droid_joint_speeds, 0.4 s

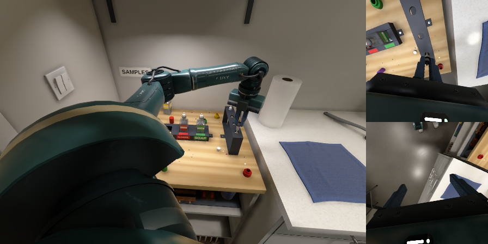R joints 123 33 -95 101 -60 98 -111, 401 -111 1240, 0 0 -100, 0 100 0, 110. L joints 76 58 -70 82 -99 97 48, 509 391 1035, 0 1 -100, 44 -90 -1, 12. Torso joints 475. Base. Head 60 38. Camera 73 75 1416, 40 68 -61, 87 -50 0

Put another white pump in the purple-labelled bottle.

[0.00, 0.00, 0.00, 0.00, 0.00, 0.00, 0.00, 0.00, 0.36, 0.04, 0.15, -0.01, 0.13, 0.48, -0.04, 0.92, 0.000, 0.000, 0.000, 0.000, 0.00, 0.00]
